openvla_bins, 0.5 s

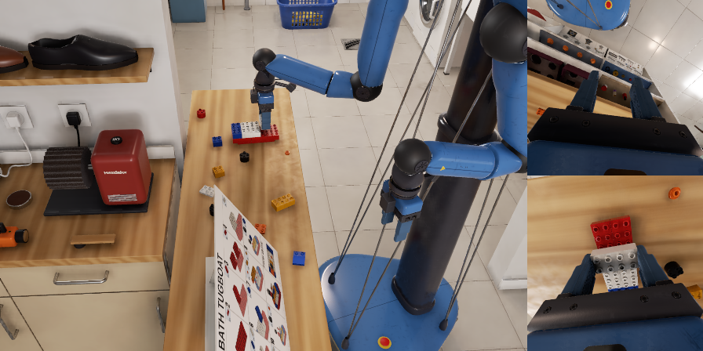R 4 -191 1658, 0 74 67, 13 66 -74, 63. L 314 126 1176, 0 75 66, 33 63 -71, 49. Base. Camera 1034, 0 -75 -67

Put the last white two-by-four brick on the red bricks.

127 139 138 128 128 128 143 128 128 128 128 128 128 134 128 128 128
